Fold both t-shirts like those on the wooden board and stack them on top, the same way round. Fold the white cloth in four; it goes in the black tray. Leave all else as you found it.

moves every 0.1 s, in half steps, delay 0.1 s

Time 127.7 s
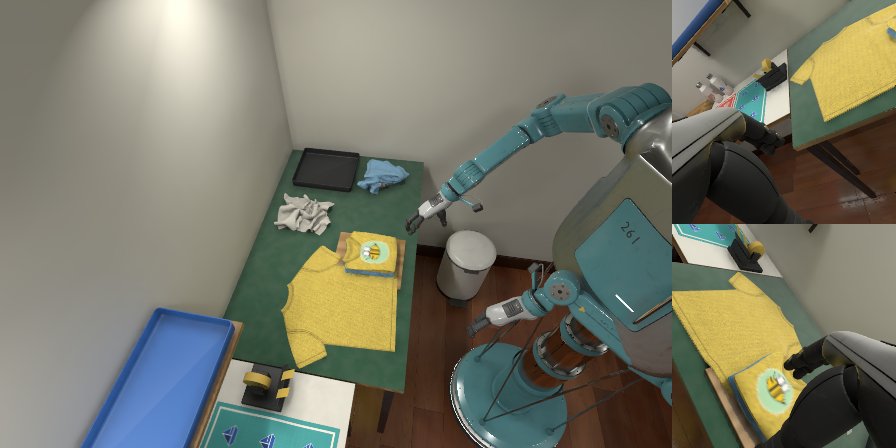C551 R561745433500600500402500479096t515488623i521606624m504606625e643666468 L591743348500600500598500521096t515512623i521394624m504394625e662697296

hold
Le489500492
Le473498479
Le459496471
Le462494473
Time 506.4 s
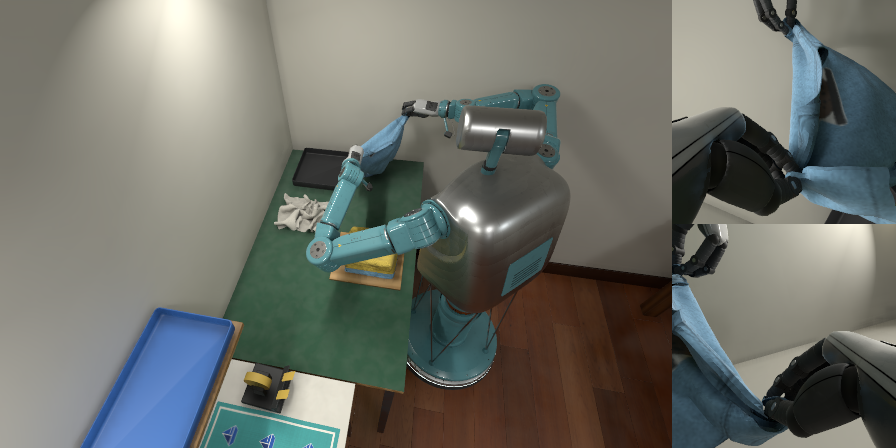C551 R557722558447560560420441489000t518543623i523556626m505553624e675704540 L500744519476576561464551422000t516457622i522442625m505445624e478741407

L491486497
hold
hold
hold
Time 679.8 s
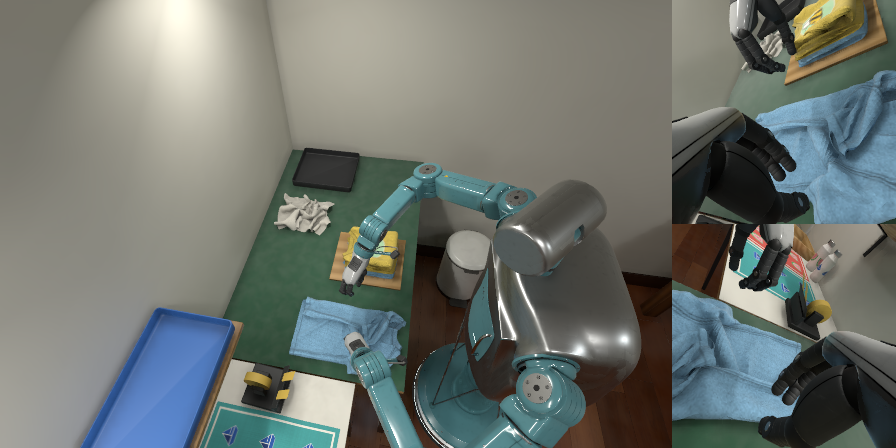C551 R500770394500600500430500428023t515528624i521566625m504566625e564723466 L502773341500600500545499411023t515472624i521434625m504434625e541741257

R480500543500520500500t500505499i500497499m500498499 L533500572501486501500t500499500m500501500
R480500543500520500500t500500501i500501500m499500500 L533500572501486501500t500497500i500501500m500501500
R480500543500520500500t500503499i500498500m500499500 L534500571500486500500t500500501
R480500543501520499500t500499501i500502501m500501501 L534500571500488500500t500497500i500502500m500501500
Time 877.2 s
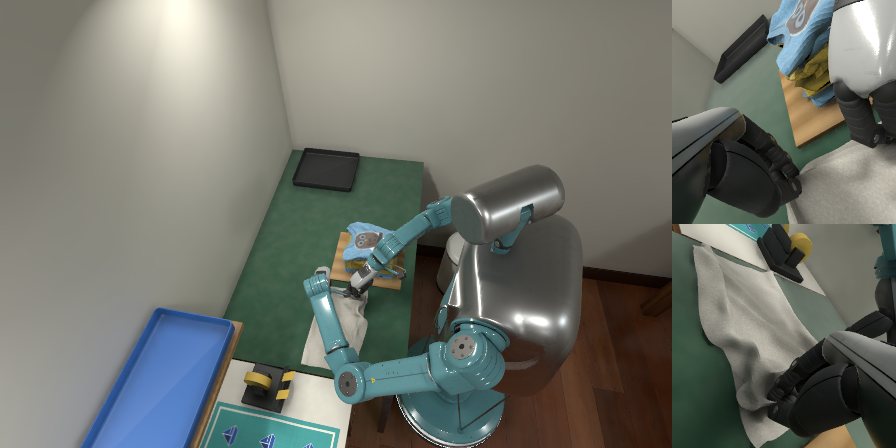C551 R505794401495600498409495458000t514542623i521556625m504556624e581760462 L475789404500600498506498400000t516458622i520444624m504444624e500746314

R503498503499500499500t501491500i500507500m500507500
R503498503t500498500i500502500m500502500
R501496501t500495500i500506500m500506500
Rt500498500i500503500m500503500
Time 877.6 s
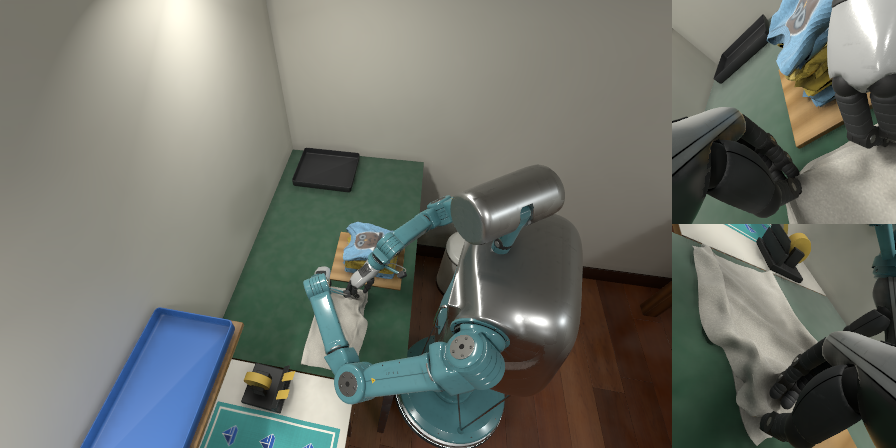C551 R506794402496600498409495458017t515530624i521562625m504562625e582759462 L475790404500600498506498400000t516458622i520444624m504444624e500746314

R501498501t500495500i500506500m500506500
R503498503t500498500i500502500m500502500
Rt500494500i500505500m500506500
R503498500i500504500
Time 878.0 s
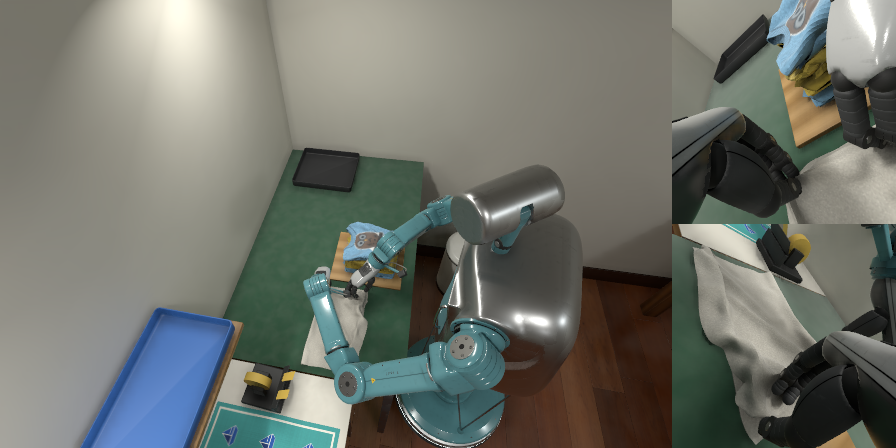C551 R506793402496600498409495458026t515527624i521567625m504567625e582759463 L475790404500600498506498400000t516458622i520444624m504444624e500746314

hold
hold
hold
hold
R492504500500502503500
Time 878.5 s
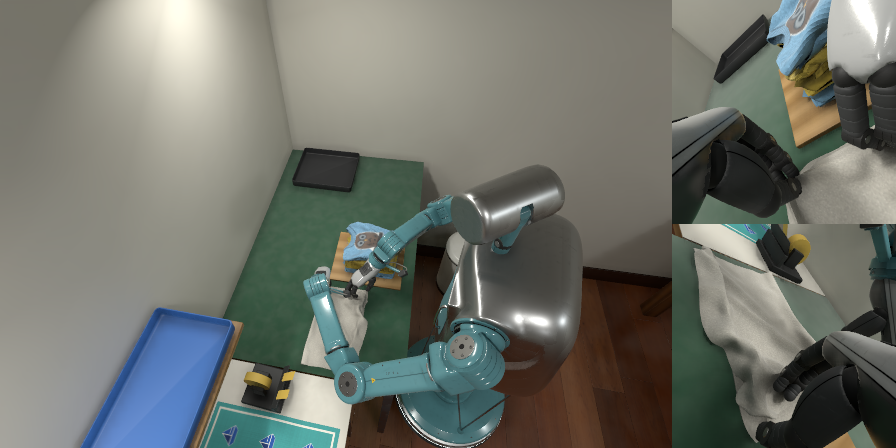C551 R506793402496600498409495458034t515522624i521571625m504572625e582759463 L475790404500600498506498400000t516458622i520444624m504444624e500746314

R486508500499502504500
R490512499
R496514499
R500512500
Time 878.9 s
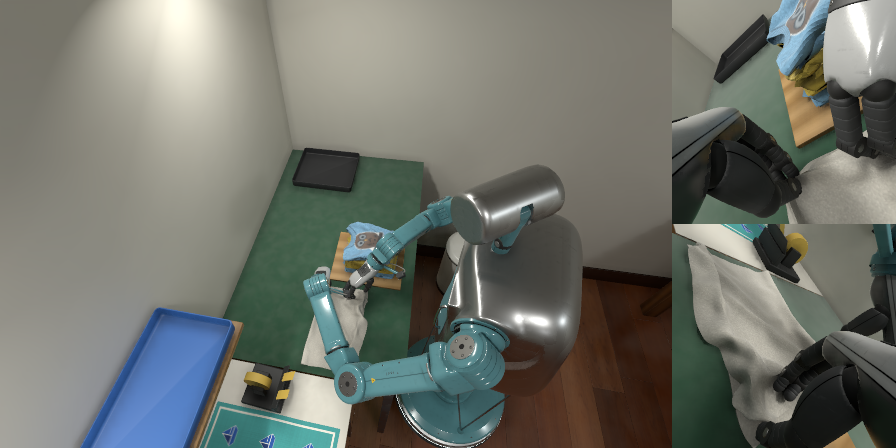C551 R504795402494600497409493459034t515522624i521571625m504572625e582760462 L475790404500600498506498400000t516458622i520444624m504444624e500746314

hold
hold
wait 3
R500504500
hold
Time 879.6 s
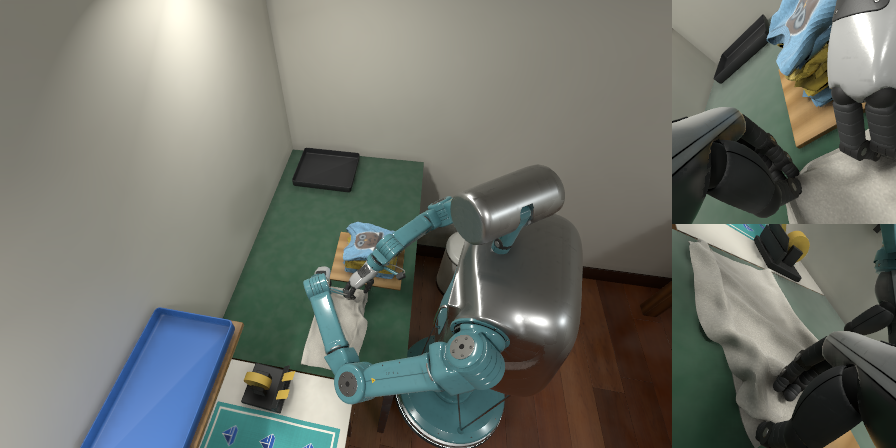C551 R504796402494600497409493459034t515522624i521571625m504572625e583760462 L475790404500600498506498400000t516458622i520444624m504444624e500746314

R500504500
R500504500
R500504500
R500506500
hold
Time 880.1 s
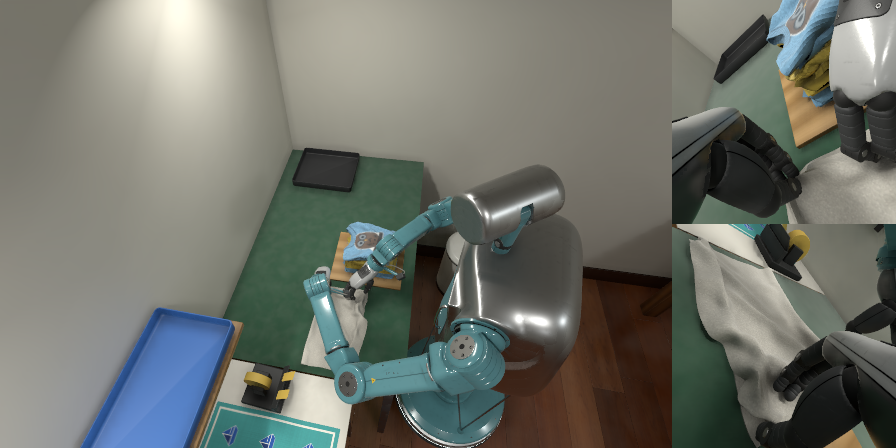C551 R504797402494600497409493459035t515522624i521571625m504572625e583760462 L475789404500600498506498400000t516458622i520444624m504444624e500746314

R500506500
R500508500t501501500
hold
R500506500
Rt501501501
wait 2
Rt501504500i500498500m500499500
Rt501511498i500494499m500497499
Rt502517496i500490498m500495499
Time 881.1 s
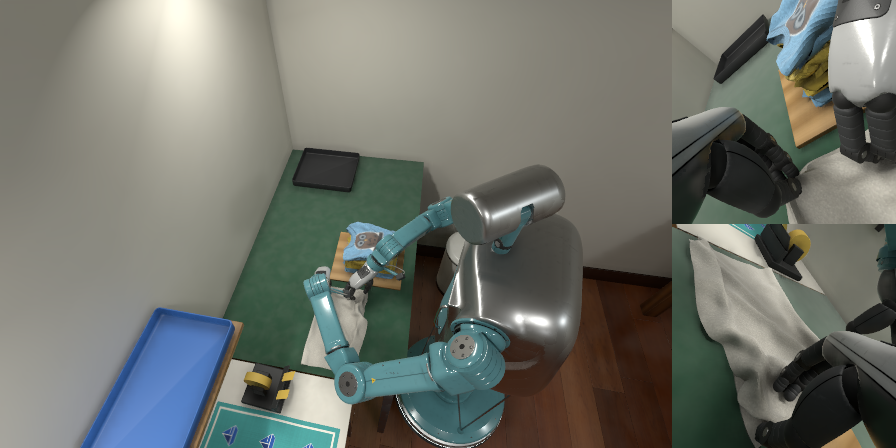C551 R504796402494600497409494459034t515522625i521570625m504571625e582760462 L475789404500600498506498400000t516458622i520444624m504444624e500746314

Rt501515496i500493498
R497504500t501512497i500494499m500495500
Rt500504499m500497500
R499502499t500499501i500500501
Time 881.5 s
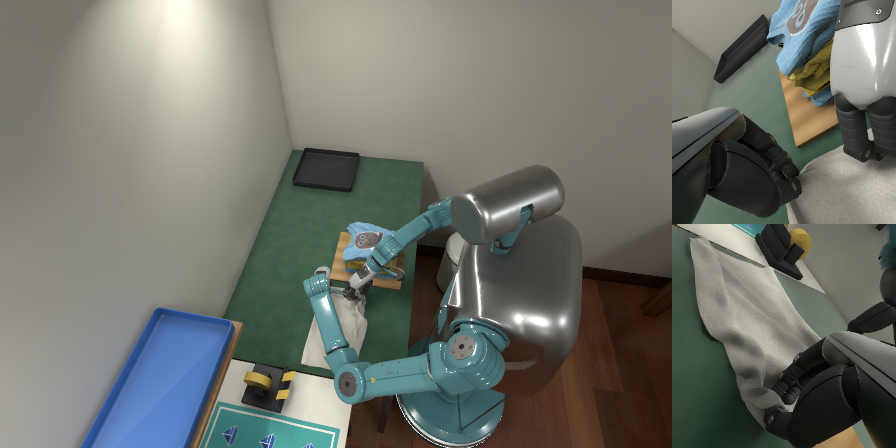C551 R504797402494600497409493459011t516537621i521561623m504566624e583760461 L475790404500600498506498400000t516458622i520444624m504444624e500746314

R499506499t500497502
R500506500t500496502i500502501
R501506501500500500500t500496502m500500501
R501508501
Rt499495502
Ri500501500
R500508500t499493501i500502500m500501500
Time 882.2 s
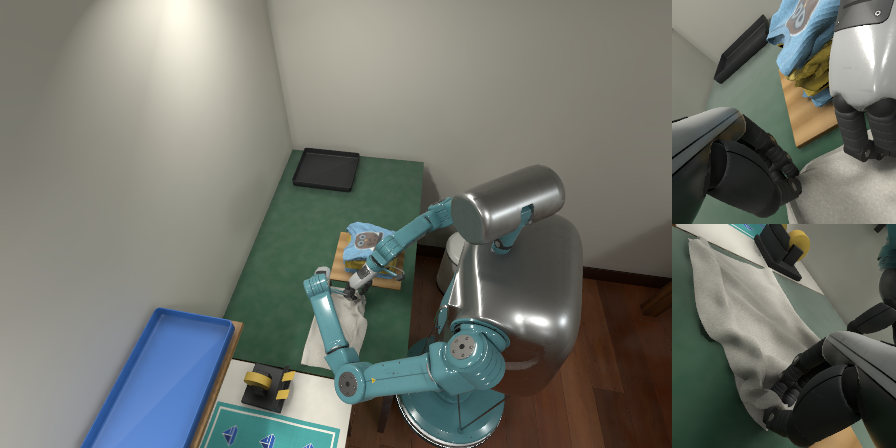C551 R504797402493600497409493459012t516537623i521562625m504564625e583760461 L475789404500600498506498400000t516458622i520444624m504444624e500746314

Rt499491502i500503501m500502501
Ri500503501
Ri500500501m500500501
R501508501t500492502i500499500m500499500
Rt500496501
R501508501t500503500i500495499m500497499
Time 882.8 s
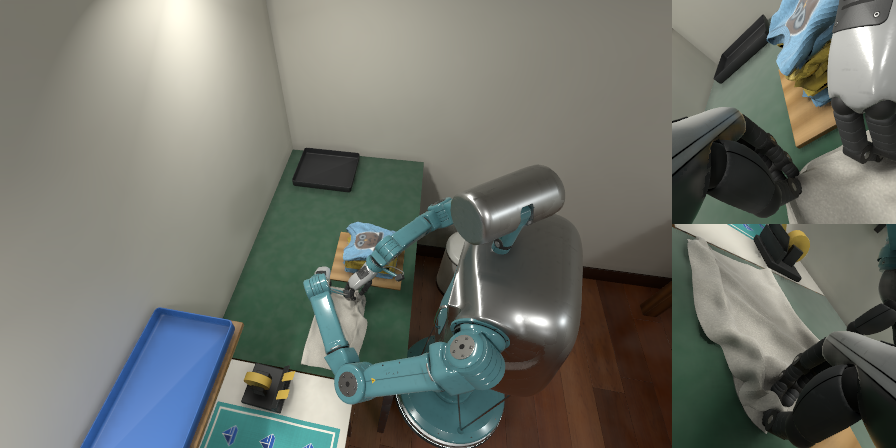C551 R503797401493600497409492459015t515535623i521564626m504564625e582760461 L475789404500600498506498400000t516458622i520444624m504444624e500746314

Rt501508498i500492498m500496498
hold
Rt501512496i499492497m500495498
R497504500t501509497m500497499
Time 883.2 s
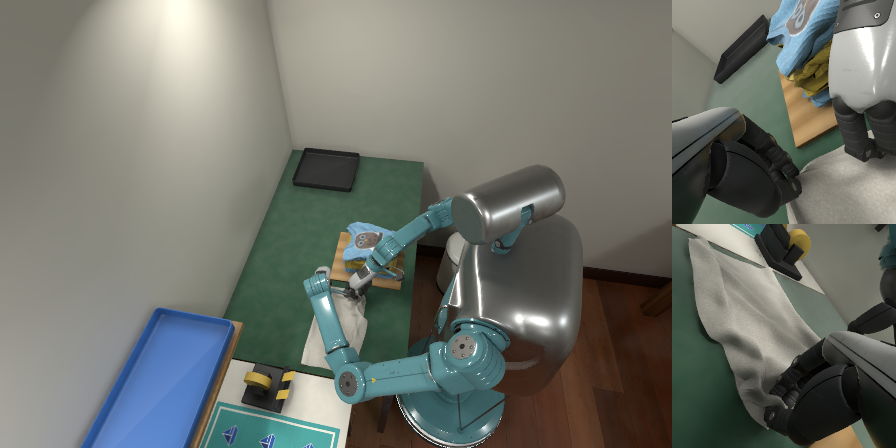C551 R503797402494600497409493459005t516539622i521557624m504561624e582760461 L475789404500600498506498400000t516458622i520444624m504444624e500746314

R497504500t501509497i500495498m500497499 L500500500
R499504499m500497500
R499506499t501509497
Ri499494498
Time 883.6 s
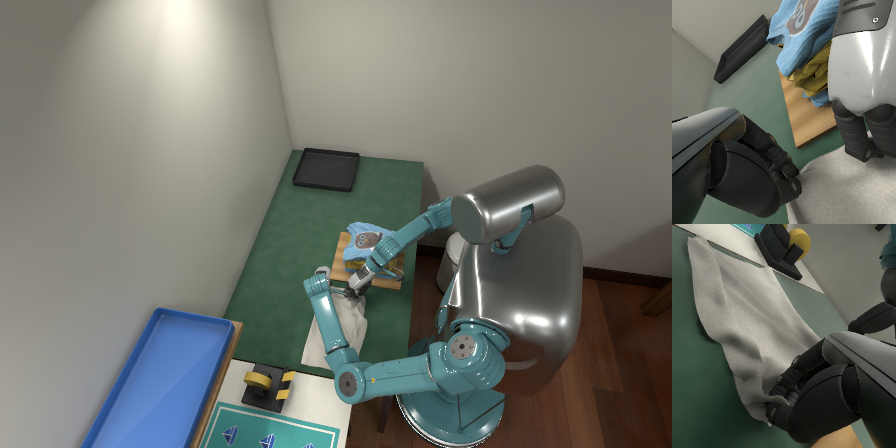C551 R503798401493600497409493459000t516542621i521556623m504558623e582760461 L475789404500600498506498400000t516458622i520444624m504444624e500746314

Rm500498500
Rt500507498i499495499
Rt501509497i500493498
Rt501510497m500498500
R497506500t501511496i500492497m500497499
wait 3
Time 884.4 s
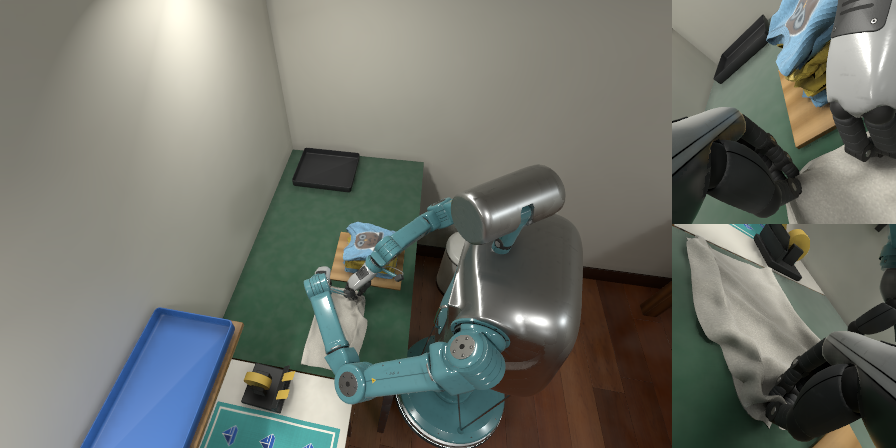C551 R503797401494600497409493459000t516542622i521556624m504556623e582760461 L475789404500600498506498400000t516458622i520444624m504444624e500746314

R497506500
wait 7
R499502499
R499496499
R500488497
R501480496
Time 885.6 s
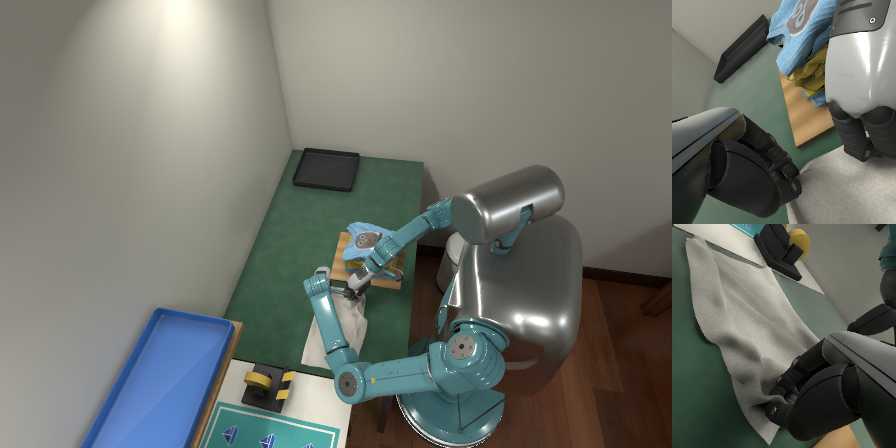C551 R502797401494600497409493459000t516542622i521557624m504556623e581760461 L475790404500600498506498400000t516458622i520444624m504444624e500746314

R501478496
R500478497
R500480497
R500482497
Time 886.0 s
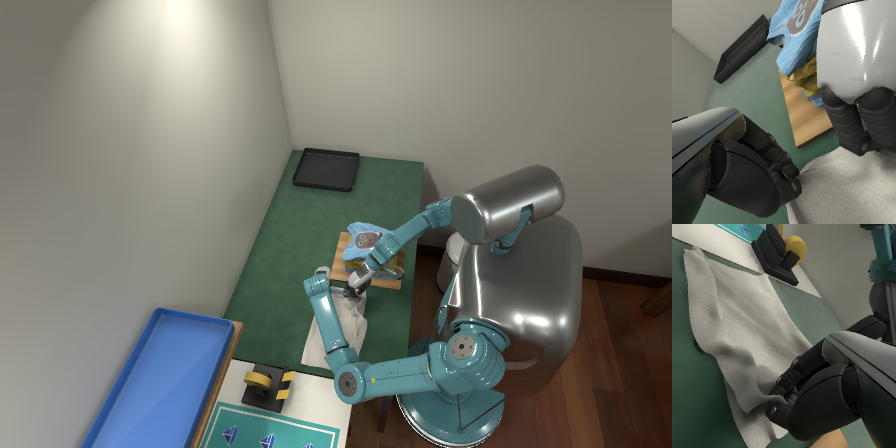C551 R503792400494600497409493459000t516542622i521557624m504555623e580760461 L475789404500600498506498400000t516458622i520444624m504444624e500746314

R500486500
R500490500
R500494500
hold
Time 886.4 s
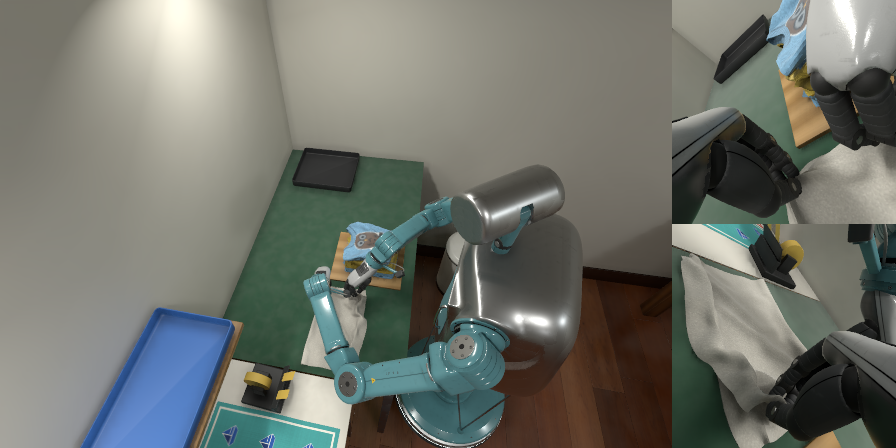C551 R503790400494600497409493459000t516542622i521557624m504555623e579759461 L475789404500600498506498400000t516458622i520444624m504444624e500746314

hold
hold
R501508501501498499500
R503514503501496496500
R504516504501494496500
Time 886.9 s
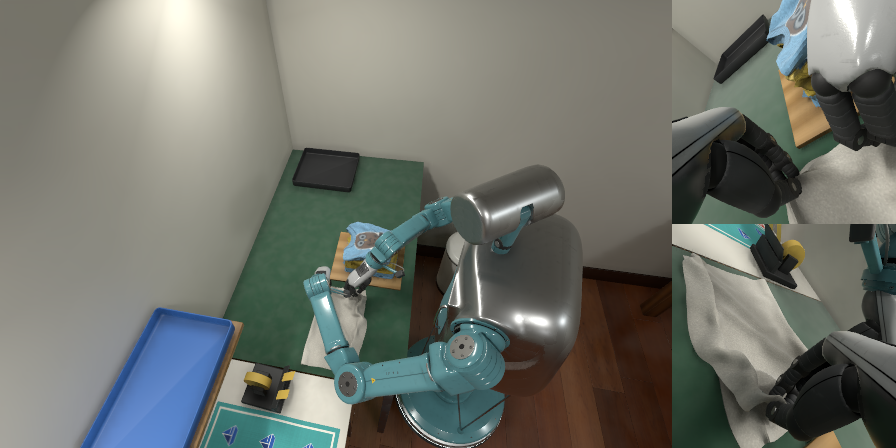C551 R503791400494600498409494458000t516542622i521557624m504555623e579759461 L475789404500600498506498400000t516458622i520444624m504444624e500746314

R504514504501494496500
R504516504501496496500
R504516504501496496500
R503510503
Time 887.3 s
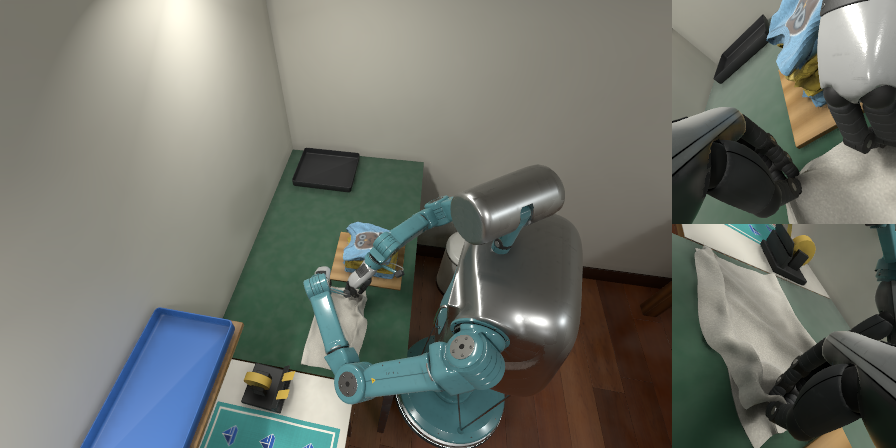C551 R504794401498600498411497455000t516542622i521557624m504555623e579759462 L475789404500600498506498400000t516458622i520444624m504444624e500746314

hold
hold
R497500500501500499500
R497500500501498499500
R497500500501498499500t500506498i500494498m500499500
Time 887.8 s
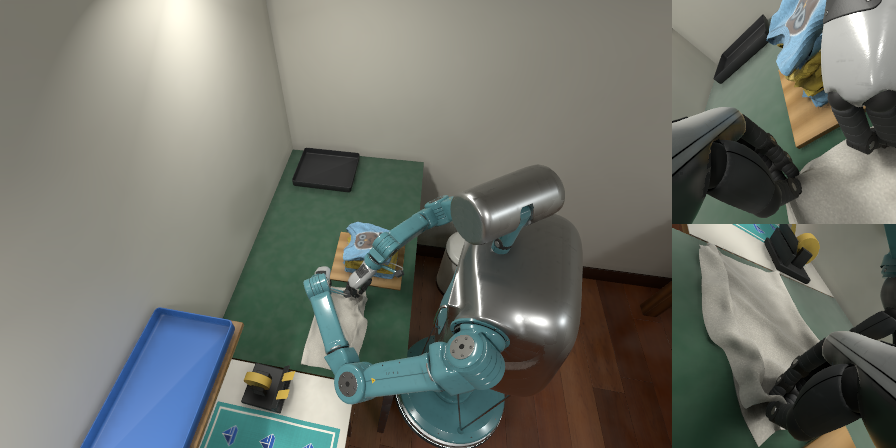C551 R504794402499600499411498454000t516542622i521557624m504555623e579758462 L475789404500600498506498400000t516458622i520444624m504444624e500746314

R497498500t499497501i500501501m500504502
R496498499501498499500t499490502i500505501m500506502
Rt499489502i500505501
R497500500501498499500t499489502i500507501m500506501
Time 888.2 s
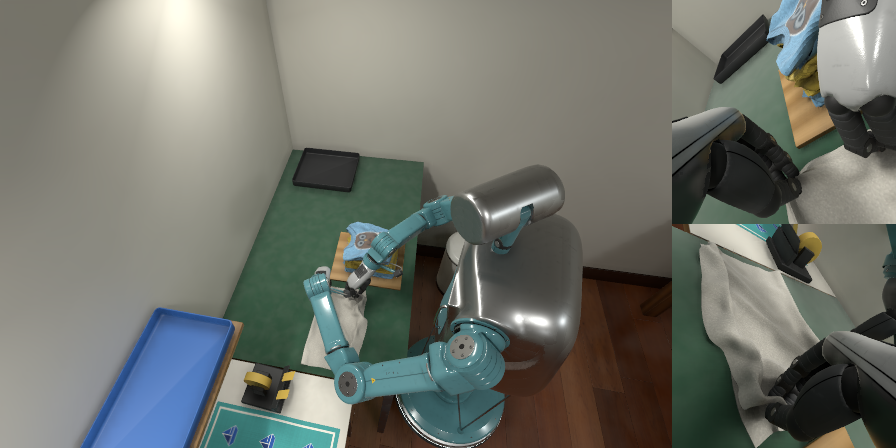C551 R503794402500600500412500453004t516539623i521558625m504559625e578758462 L475789404500600498506498400000t516458622i520444624m504444624e500746314

R497500500t500495500i500503500m500502500
R496498499501500499500t500495500i500505500m500505500
R496500501501500499500t500499500i500501500m500502500
R496500501501498499500t500495500i500505500m500506500
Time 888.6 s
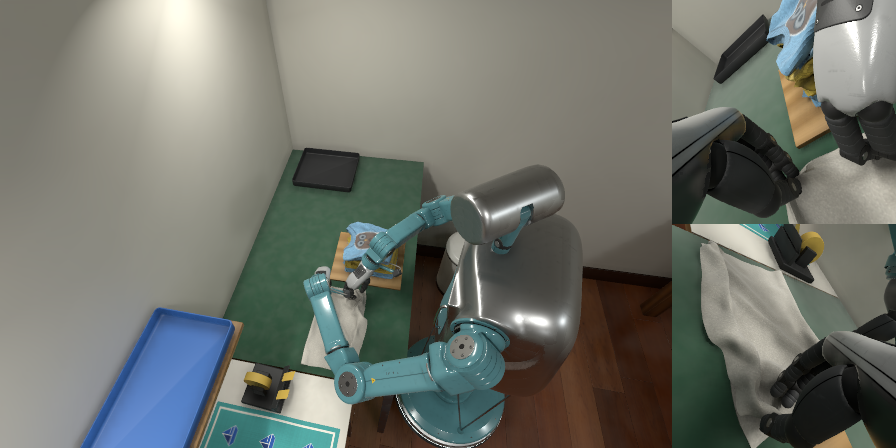C551 R503794401501600501412501452019t515530624i521564625m504563625e577757461 L475790404500600498506498400000t516458622i520444624m504444624e500746314

R497500500500498497500t500497500i500502500m500502500
R496498499t500494500i500506500m500506500
R496498499501500499500t500498500i500502500m500502500
R497498500501498499500t500494500i500506500m500506500
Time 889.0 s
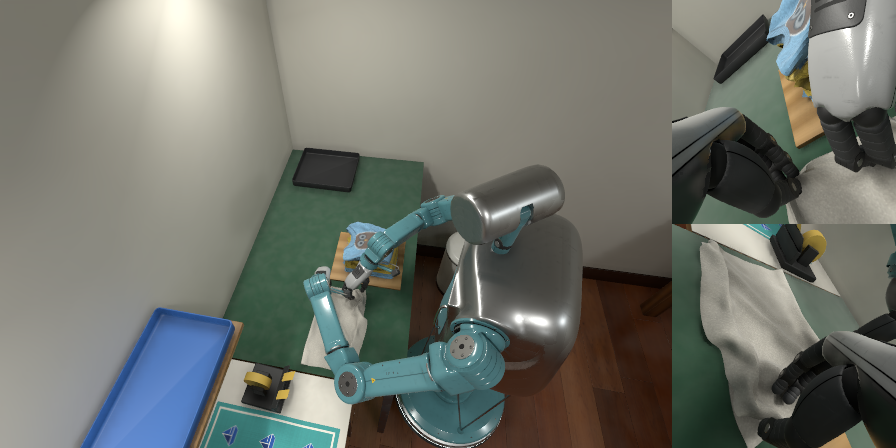C551 R502794402502600501413502451028t515525624i521568625m504568625e575757461 L475790404500600498506498400000t516458622i520444624m504444624e500746314

R497500500501498499500
hold
hold
hold
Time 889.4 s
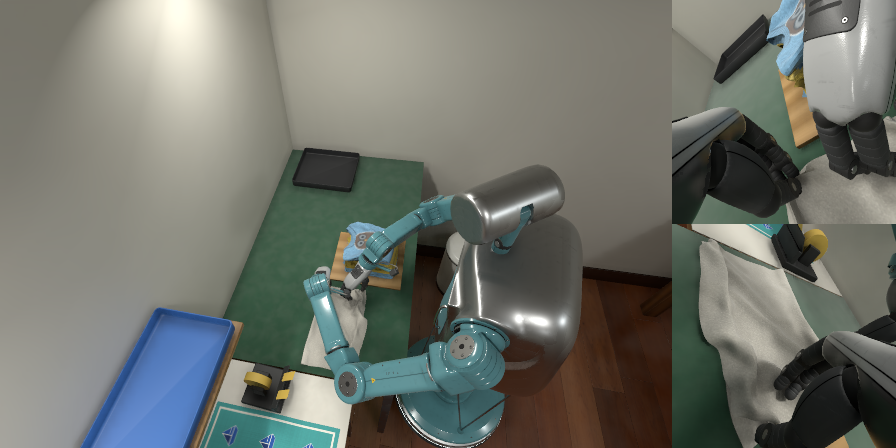C551 R501794402503600502413504451040t515520624i521574625m504574625e574756461 L475790404500600498506498400000t516458622i520444624m504444624e500746314

hold
R500504500
R500508500
R501512501
R501512501499500499500
hold
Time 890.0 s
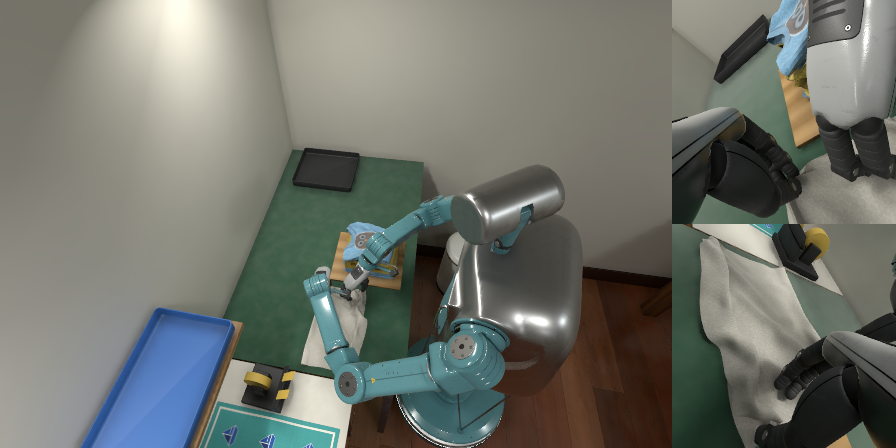C551 R501795402503600502413503451040t515520624i521574625m504574625e575757460 L475790404500600498506498400000t516458622i520444624m504444624e500746314

hold
hold
R500502500
R500504500
R500506500
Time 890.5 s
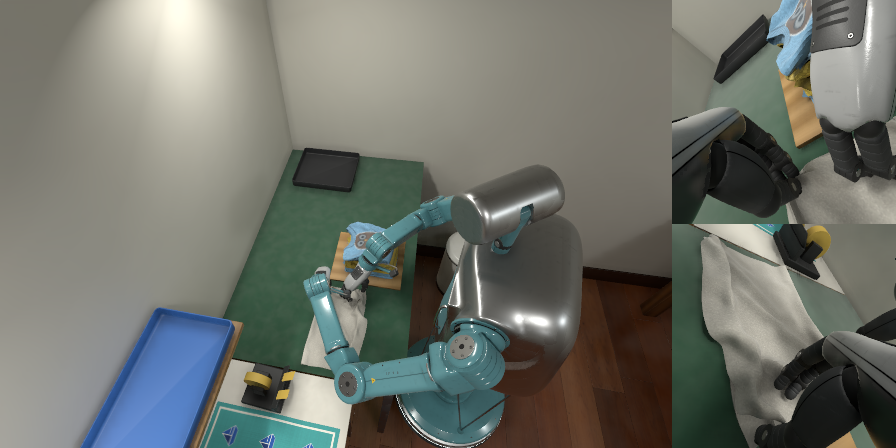C551 R502796402503600502413504451040t515520624i521574625m504574625e575757460 L475790404500600498506498400000t516458622i520444624m504444624e500746314

R500508500
R500508500
hold
R501508501
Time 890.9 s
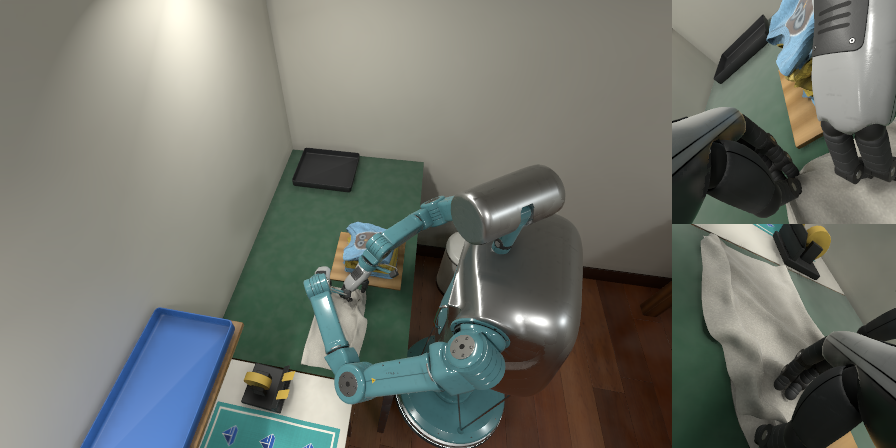C551 R501797402503600501413503451039t515520624i521573625m504573625e575757460 L475789404500600498506498400000t516458622i520444624m504444624e500746314

hold
Ri500502501m500502501
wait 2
Ri500503500
Rm500502500
hold
Rm500503501
hold
Ri500503501
Rt500502500i500500501m500500501
R500508500t501506499i500498500m500499500
R500508500501500499500t501513498i500493499m500496499
R500508500t502518496i499489497m500494498
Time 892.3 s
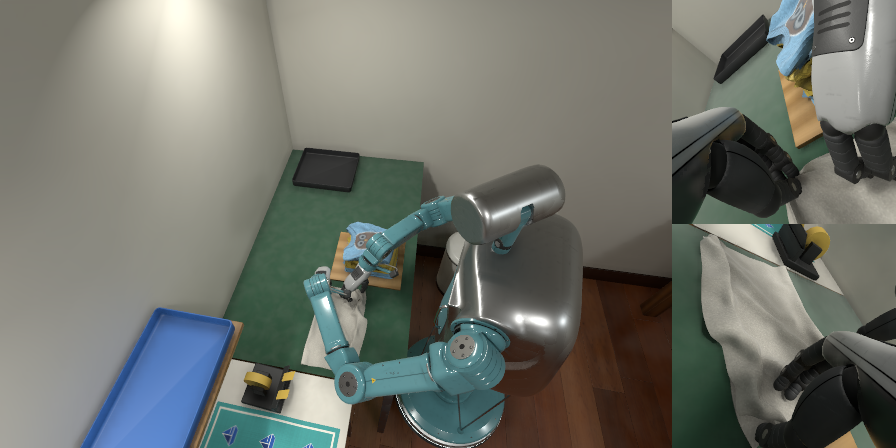C551 R501797401502600501413502451035t515523624i521572625m504573625e575757460 L475789404500600498506498400000t516458622i520444624m504444624e500746314

R500508500500500500500t501515497i499489498m500494499
R500508500t501511497i500490498m500495499
R500506500t500507499i500494499m500495500
R499506499500500500500i500495499m500495500
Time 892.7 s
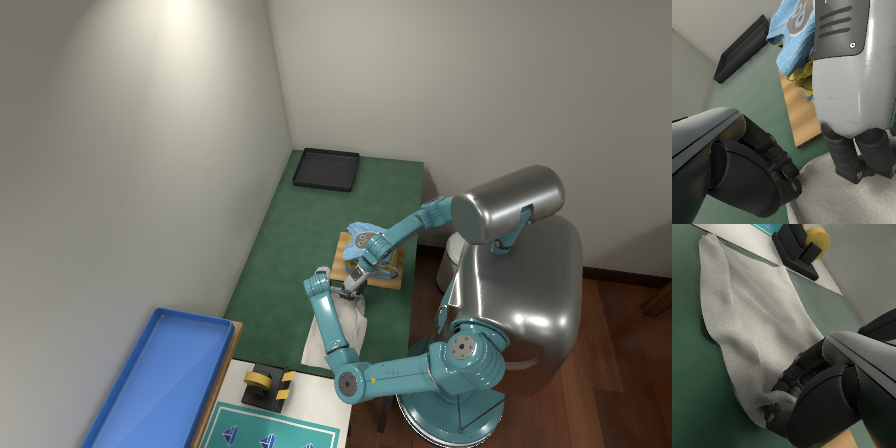C551 R501797401501600501413502451010t517539620i521561623m504567623e575758460 L475790404500600498506498400000t516458622i520444624m504444624e500746314

hold
R500508500t500503499i500497500m500495500
R500508500500500500500t500503499i500497500
R500510500
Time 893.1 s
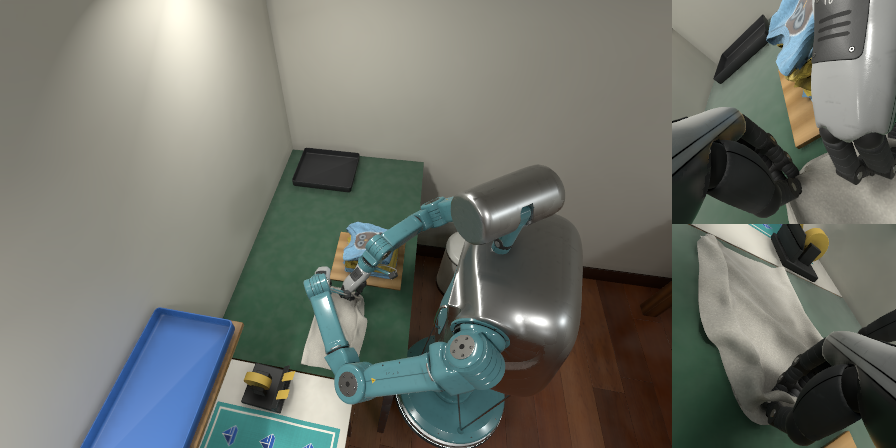C551 R500797401500600500413501450003t517542620i521557623m504563623e575758460 L475790404500600498506498400000t516458622i520444624m504444624e500746314

Rt500505499i500497499m500496500
R501508501500500500500t500506498i500496499
R500510500m500496500
R500510500t500507498i500495499
R500510500499502499500
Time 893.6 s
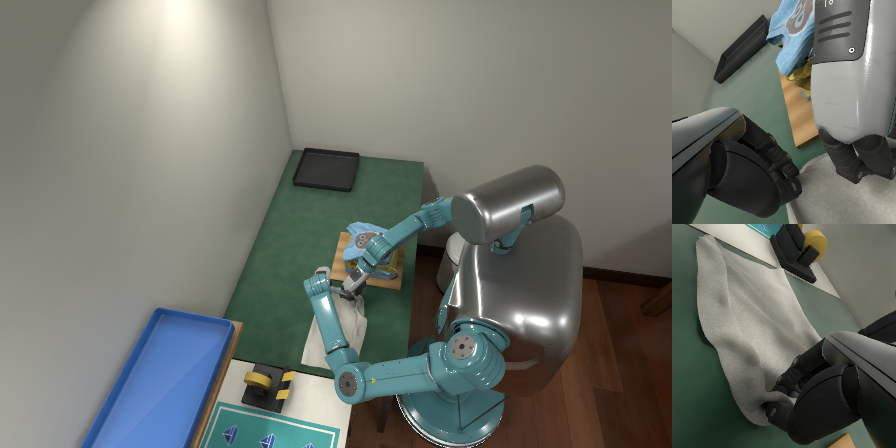C551 R500798401499600500413499450001t517542621i521556623m504560623e576758460 L475790404500600498506498400000t516458622i520444624m504444624e500746314

R500510500t500508498i500495499m501497500
R500510500500500500500t500509497i500495499m501496500
R500510500
R500510500t500510496i499494498
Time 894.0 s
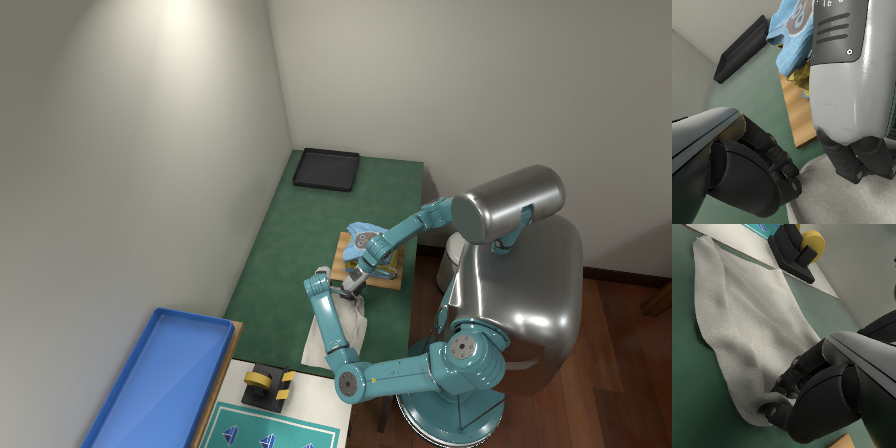C551 R499797400498600499413498451001t516541622i521555623m504558624e576758459 L475789404500600498506498400000t516458622i520444624m504444624e500746314

R500508500t500511496m500496499
hold
hold
Ri500493498
R501510501
hold
Rt501512496
hold
Rm500496499
Ri500493497
R501510501t501513495
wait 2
R503504500
R503498500
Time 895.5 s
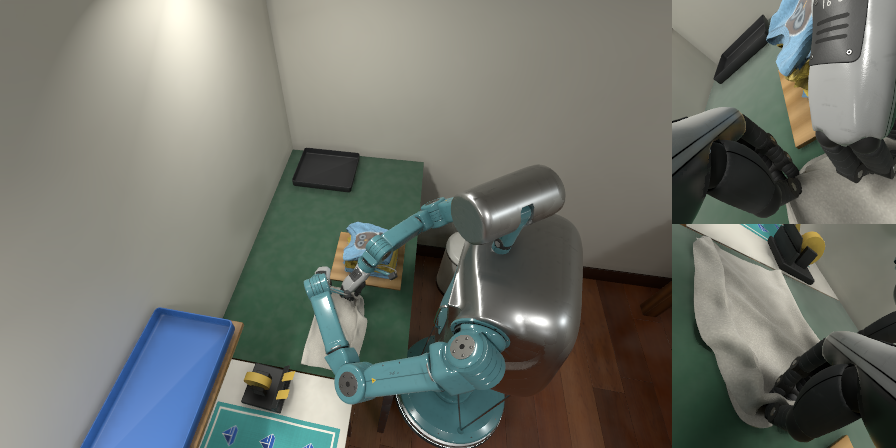C551 R499797400498600499413498451000t516541622i521555624m504557624e576758459 L475789404500600498506498400000t516458622i520444624m504444624e500746314

R504492499
R504484499i499492497
R504478499
R504478499
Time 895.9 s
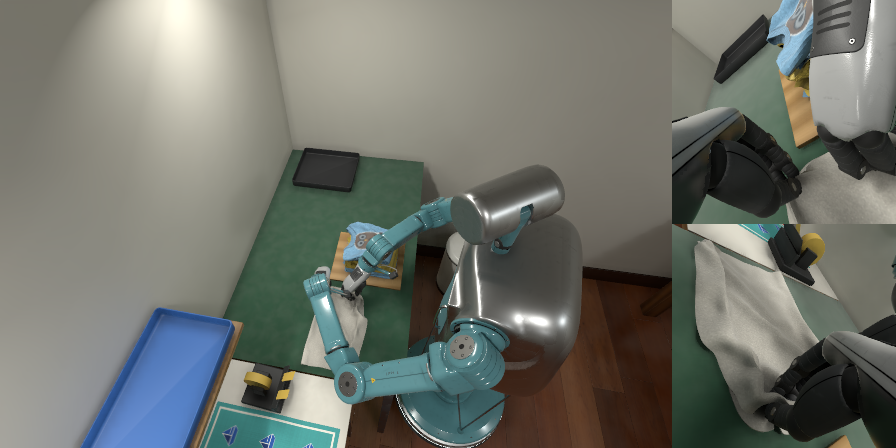C551 R500796400499600500413499451000t516541622i521555624m504556624e575758460 L475789404500600498506499400000t516458622i520444624m504444624e500746314

R504480499
R504482499
R503486497
R501490499
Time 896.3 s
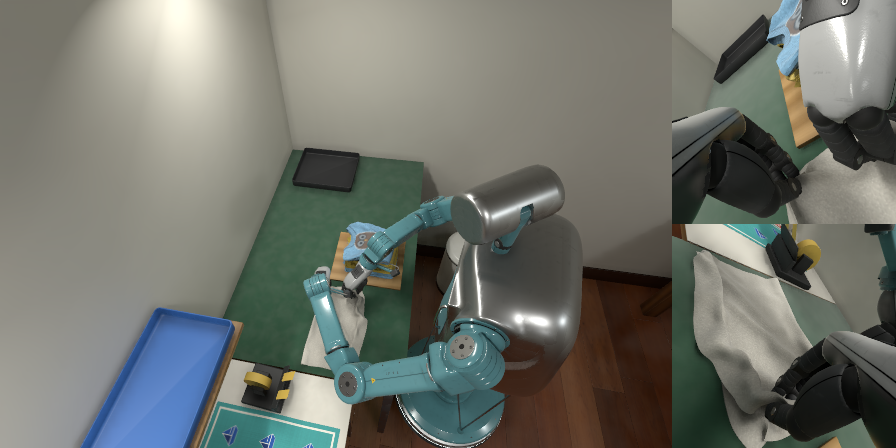C551 R501791400499600500413499451000t516541622i521555624m504556624e575757460 L475789404500600498506498400000t516458622i520444624m504444624e500746314

hold
R500498500
hold
hold
R500492494 L499492496
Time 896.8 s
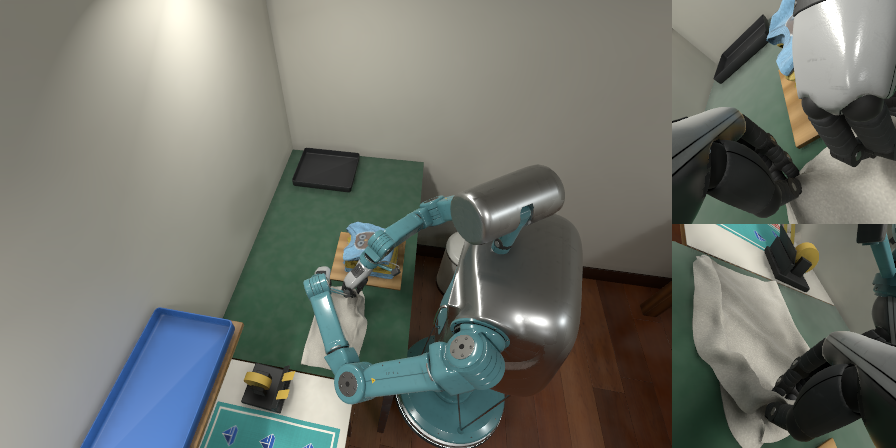C551 R501790400499600500413499451000t516541622i521555624m504556624e574757460 L475789404500600498506498400000t516458622i520444624m504444624e500746314

R499484490 L499484490
R497474483 L496474484
R496468479 L493470479
R494466475 L493470476
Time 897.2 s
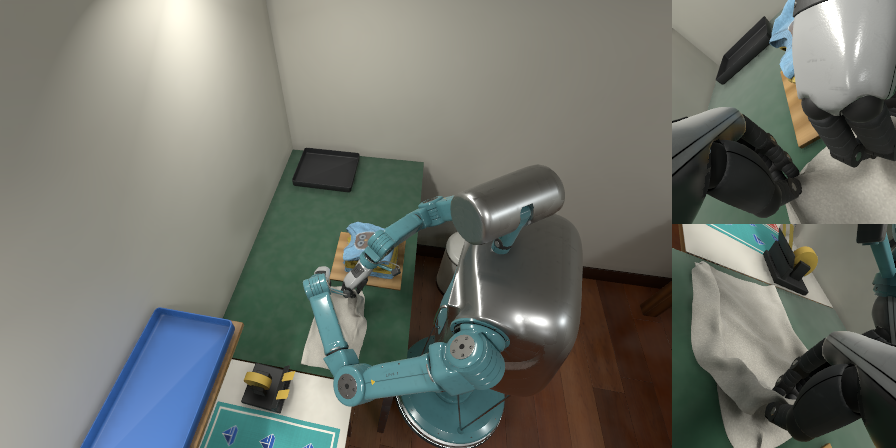C551 R501787398499600500413499451000t516541622i521555624m504556624e572756459 L475787402500600498506499400000t516458622i520444624m504444624e499745312

R494470475 L494472475
R494472472 L494474475
R494474472 L494476472
R493476470 L494478469
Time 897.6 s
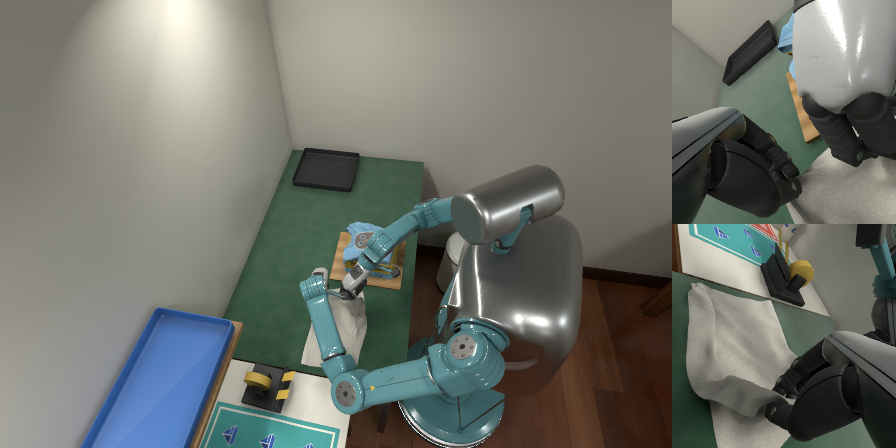C551 R500780392499600500413499451000t516542622i521555624m504556624e567755456 L474780397500600499506499400000t516458622i520444624m504444624e498742307

R493478468 L491478466
R491480466 L491478466
R491482463 L490482465
R490486462 L491488463
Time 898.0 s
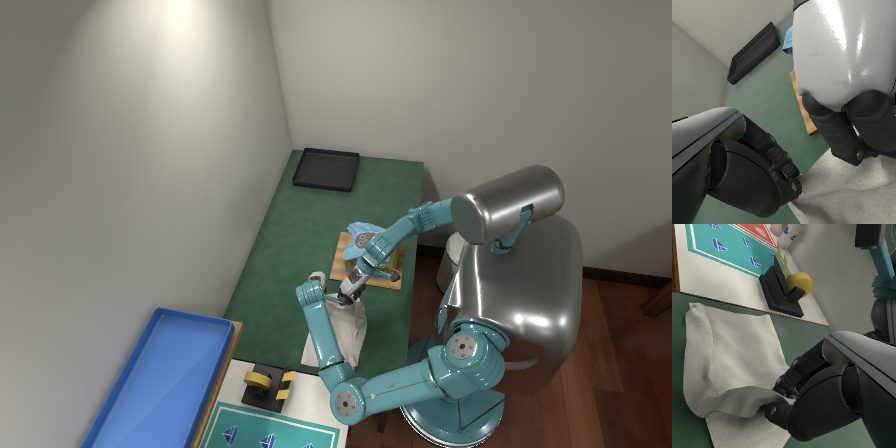C551 R498776386499600500413499451000t516542622i521555624m504556624e562754451 L472776390500600499506499400000t516458622i520444624m504444624e497740301

R491490463 L491490463
R491494463 L491494463
R491494463499500501500 L491496463
R491496463 L491496466
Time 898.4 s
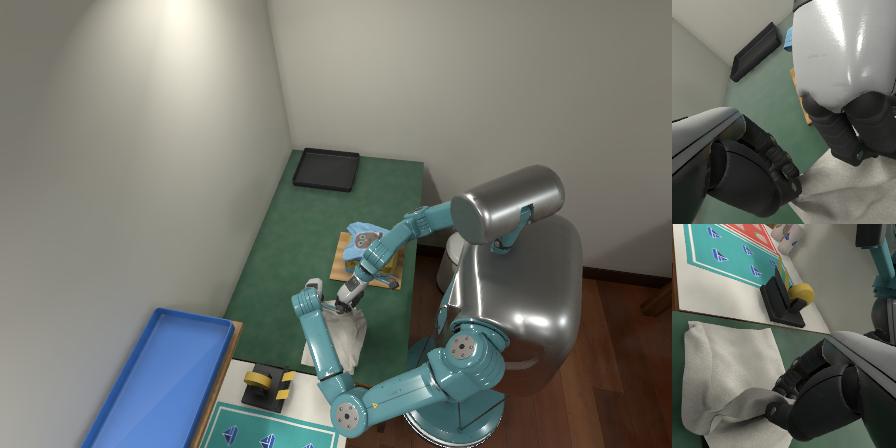C551 R496773378499600500413499451000t516542622i521555624m504556624e558752444 L470773382500600499506499400000t516458622i520444624m504444624e498739295

R491498466 L491496469
R494498475 L494498475
R496498482 L496500482
R499500490
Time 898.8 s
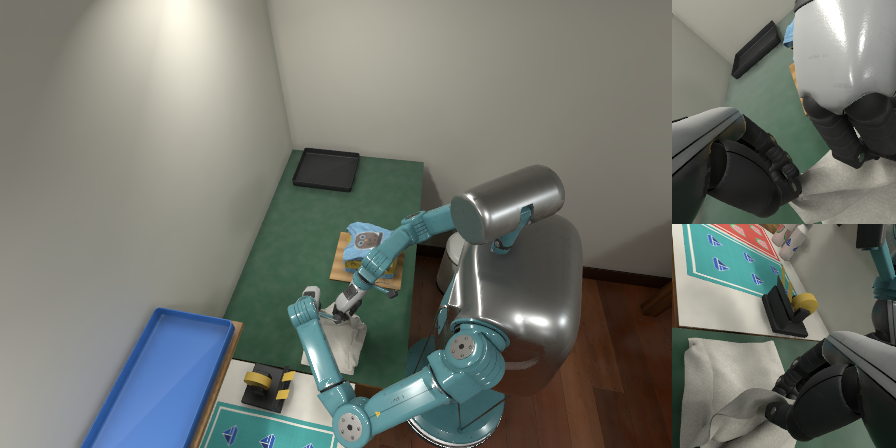C551 R495773371499600499413498451000t516542622i521555624m504556624e555752439 L469773376500600499506499400000t516458622i520444624m504444624e499738290

hold
L500500500
hold
hold
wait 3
